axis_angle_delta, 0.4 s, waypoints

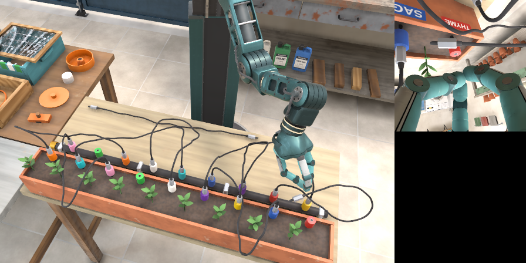R 657 204 206, 56 34 -76, 16 85 49, 1, tips 0 -2 148, 11 6 153, -11 6 153. Base. Camera 1106 -78 982, -63 0 -78, 0 100 0

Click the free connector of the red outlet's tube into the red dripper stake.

position: 4.8 1.6 -0.4; rotation: 0.80 0.09 -0.60 18.3; gripper: 0.0; thumb: 0.0 0.2 0.0; index: -1.1 -0.6 -0.6; middle: 1.0 -0.6 -0.6
base: 0.0 0.0 0.0
